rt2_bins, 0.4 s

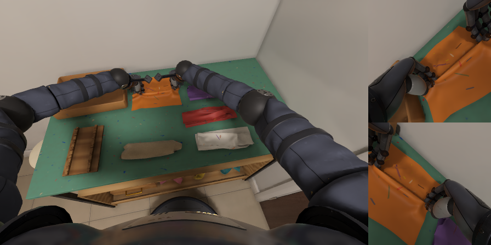R 701 49 808, 0 3 -100, 95 30 1, 0, tips 16 45 121, 22 56 125, 4 55 124, -13 51 122, -27 53 109. L 670 221 808, 1 -3 -100, -100 -3 -1, 0, tips 17 -45 122, 28 -51 125, 4 -53 125, -12 -47 122, -28 -50 109. Base. Head 0 58. Camera 119 0 1410, 53 0 -85, 0 -100 0

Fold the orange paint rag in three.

0 124 127 140 128 128 128 255 128 128 128 128 128 128 128 128 128 128 127 128 128 127 128 124 128 140 128 128 128 255 129 127 127 128 128 128 128 129 128 128 128 128 128 129 128 128 128 128 128 128
